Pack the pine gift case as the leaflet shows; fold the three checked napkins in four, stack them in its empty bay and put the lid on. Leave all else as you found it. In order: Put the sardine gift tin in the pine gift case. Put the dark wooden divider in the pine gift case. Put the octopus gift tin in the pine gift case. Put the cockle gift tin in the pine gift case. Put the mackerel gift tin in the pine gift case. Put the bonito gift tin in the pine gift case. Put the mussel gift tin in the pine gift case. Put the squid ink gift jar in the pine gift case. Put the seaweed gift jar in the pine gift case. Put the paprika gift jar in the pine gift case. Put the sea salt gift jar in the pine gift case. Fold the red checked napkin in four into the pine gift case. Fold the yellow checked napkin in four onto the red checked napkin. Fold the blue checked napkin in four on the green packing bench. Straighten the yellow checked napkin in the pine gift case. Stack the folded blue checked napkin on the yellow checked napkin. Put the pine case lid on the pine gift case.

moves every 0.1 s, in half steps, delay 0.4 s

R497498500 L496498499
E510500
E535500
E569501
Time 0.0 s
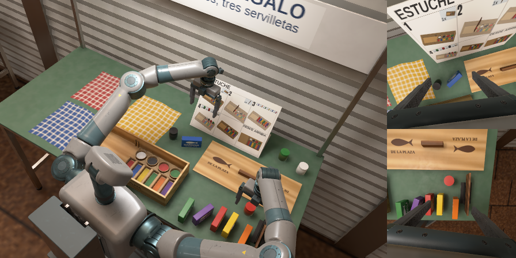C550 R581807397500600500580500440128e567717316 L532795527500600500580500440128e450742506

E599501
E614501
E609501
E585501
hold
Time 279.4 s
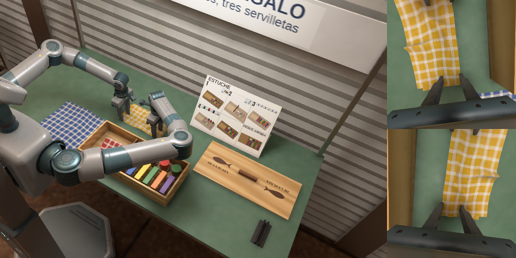C550 R475847527500600500549500587049e503765448 L427847554500600500451500413049e348752565

hold
hold
hold
hold
R500494500 L498494501
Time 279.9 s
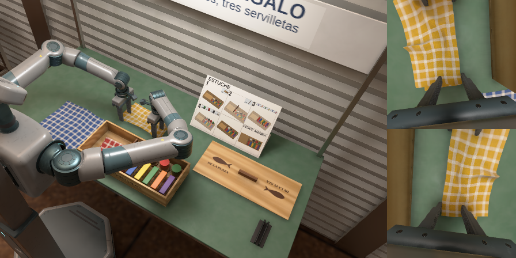C550 R476847528500600501549499587060e503765449 L428847555500600501451501413059e348752565

R499486498500500500494 L498486501500500500494
R497478495e499486503 L495478496
R491474489 L492474486500500500494
R484478481500500500494 L488480475
R480490474 L486492469500500500494
R483502480500500500494 L489504474
R489510486 L493510481500500500494
R493516492 L497516490
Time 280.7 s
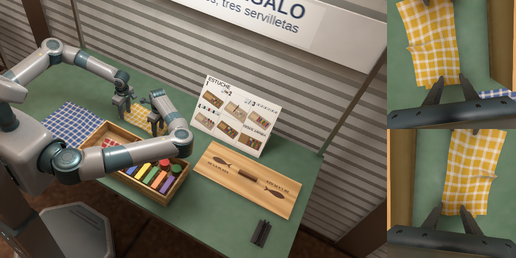C550 R476845528500600501549500587054e503763448 L428845555500600501451500413048e348750565

R496516498 L497516495
R497514499 L496514498
R497510499 L497512499
R497506499
R497504499500500500494 L497504499500500500496
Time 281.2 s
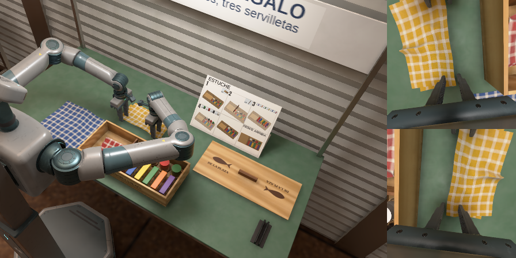C550 R473845524500600501549499587042e504764446 L427845550500600501451501413036e348750565

R499504498 L496504500
R499502498498500501494 L494504501498500501494
R500502496
R500502496497500499494 L491504501498500501494
L489504502
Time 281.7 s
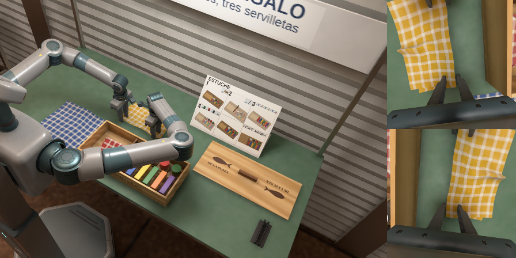C550 R473847525500600501549499587036e504765446 L427847550500600501451501413032e348751565

R500504496500500500494 L489504502498500501495
R501504495 L489504502
R502502496500500500497 L489504502
hold
L493504500500500500500
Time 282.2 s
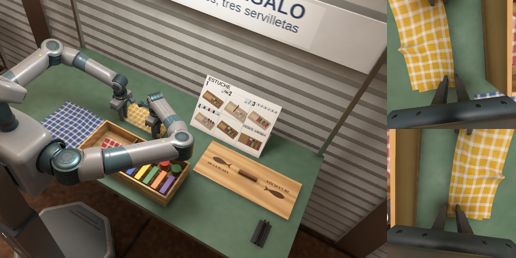C550 R473847524500600500549500587019e504765446 L426847551500600501451501413016e347751566

R501504497
R501504497497502499494 L496504500500500500495
hold
hold
R501504497500500500500 L495504499
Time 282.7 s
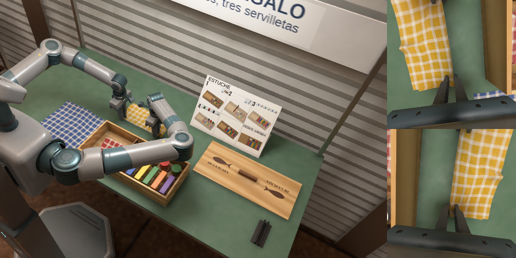C550 R474847524500600501549499587017e504765445 L425847551500600501451501413016e346752566

R501504497500500500496 L495504499498500501496
hold
R501504497499500498497
hold
R502504496499500498497 L495504499501500502497
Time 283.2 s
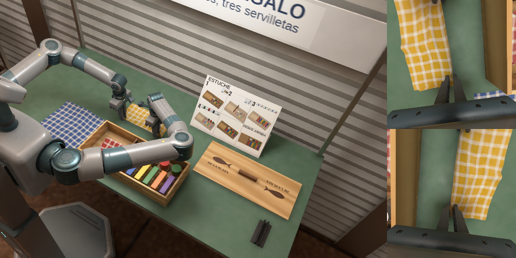C550 R473847524500600501549500587008e504765446 L425847551501600501451501413010e346751566

hold
hold
R501504495500502500504 L495504499498500501500
hold
L495504499498500501497
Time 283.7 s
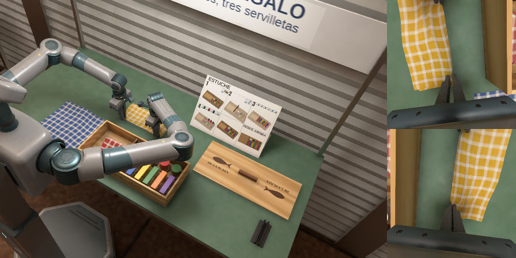C550 R473847524500600501549499587002e504765446 L425847551500600501451501413009e346752566

R502504496497500499500
L495504499500500500497
hold
hold
L495504499498500501504
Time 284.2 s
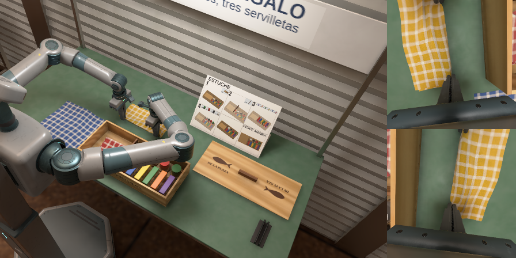C550 R473847524500600502549499587002e504765445 L425847551500600500451500413003e346752566

hold
hold
hold
R502498496 L496498500
R502492499 L497492502
R503480501 L498482504
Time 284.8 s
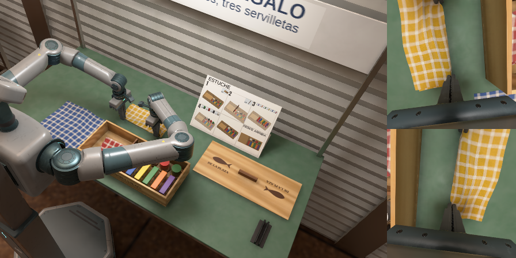C550 R474847524499600501549500587002e504765446 L425847551501600500451501413002e346752566

R503468505 L498468508501500502500
R504454507 L499456510
R503446510 L498448513e502472496
R503442510e496468514 L498444513e498468497
R502442511 L501442513e500468496
R503440512 L501440513
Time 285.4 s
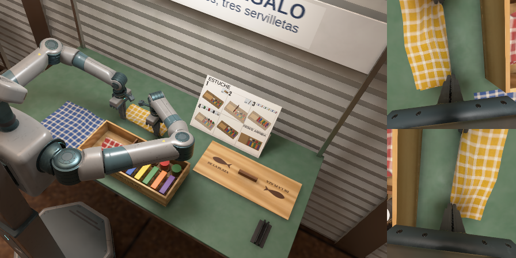C550 R474845525499600500549500587002e504764446 L426845551500600499451500413002e346751566

R501440513 L499440514
R496442514499502498500 L495440519500502500500
R489444513499504498500 L490444522500504500500
R479446515499508498500 L484446528500506500500
R470448516500510500500 L478450534500510500500
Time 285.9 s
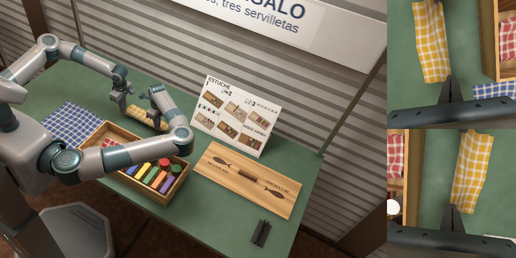C550 R475834527499600500549500587002e504758447 L427835554500600500451500413002e345744566

R456452519500514500500 L469454542501514502500e472478507
R442454520500516500500 L459456549501518502500
R428456524499520498500 L450456557501520502500
R416456526499524498500e472474556 L443456564500524500500
R409460526499526498500e466472564 L439460566500526500500
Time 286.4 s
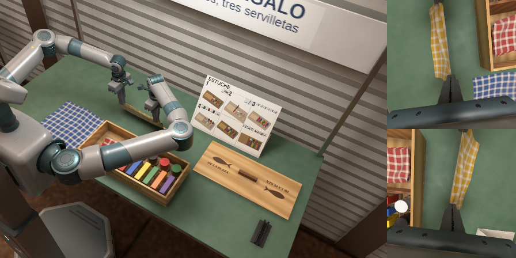C550 R473824530500600500551500586002e502753450 L426824558500600500449500414002e341739567

R405462528500526500500e465474562 L437462567500526500500
R402468527500526500500e461478565 L437468563501524502500
R404474526498524501500e458482567 L438474560501524502500
R406482525498522501500e457486565 L437482555501522502500
R408488524498522501500 L438488553501520502500
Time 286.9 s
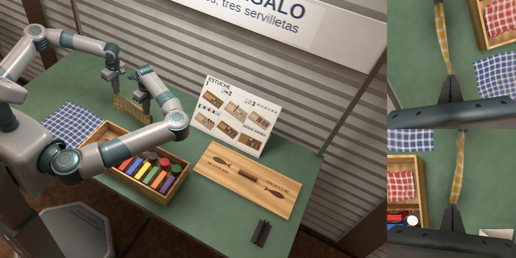C550 R459815535500600500564500577002e498748460 L416815570500600499436500423002e331735570

R409492523499520503500 L441492549499520503500
R411494522499520503500 L440494544499520503500
R413496521499518503500 L440496544499518503500e460502507
R413500521499518503500 L441496542499518503500
R411500522499518503500 L441498542499516503500
